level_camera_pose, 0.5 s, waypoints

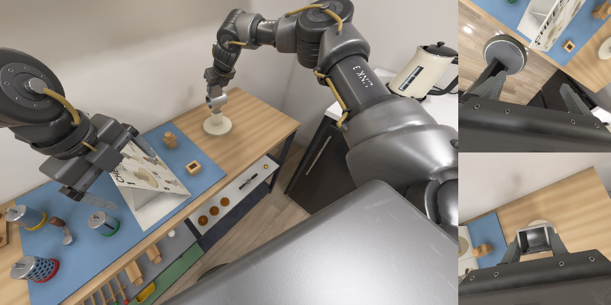R -62 414 696, -27 87 42, 84 0 54, 48. L -197 305 186, 17 98 11, 43 -17 89, 110. Base. Camera 630, 0 77 63, 100 0 0
R485603424473587542584500554048 L451576297517598511543483589110 B500500500

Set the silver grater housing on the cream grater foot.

R485605424473587542584500554038 L451576296
